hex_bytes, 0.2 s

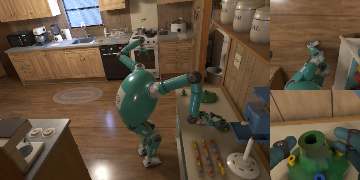R 538 933 952, 97 24 6, 3 12 -99, 55, tips 0 -37 145, 12 36 147, -12 36 147. L 11 790 1956, 0 100 -1, 99 0 -16, 126, tips 0 75 145, 12 -74 147, -12 -74 147. Base. Camera 1000, -6 53 85, 99 12 0

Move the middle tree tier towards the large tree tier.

8F67E278C7F67DB7E68E7800800800800800800800800800800800800800800800000800800800800800800800800800800800800
